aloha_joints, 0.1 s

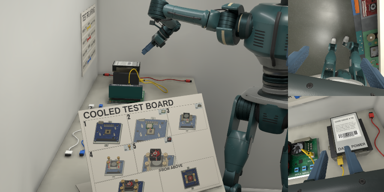R joints 117 69 84 105 127 88 60, -84 -708 205, 31 -63 -71, -89 -45 1, 36. L joints 127 45 -103 120 -61 89 -108, 347 154 354, 0 0 -100, 0 -100 0, 110. Torso joints 491. Base. Camera 1763 305 678, -83 -45 -33, -49 87 3
[2.224, 0.785, -1.803, 2.091, -1.059, 1.560, -1.890, 1.00, 2.046, 1.210, 1.464, 1.831, 2.222, 1.540, 1.049, 0.33, 0.491, 0.000, 0.000, 0.000]

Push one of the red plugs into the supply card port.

[2.219, 0.786, -1.806, 2.083, -1.063, 1.560, -1.900, 1.00, 2.045, 1.200, 1.465, 1.842, 2.223, 1.538, 1.046, 0.33, 0.491, -0.018, -0.009, -0.001]
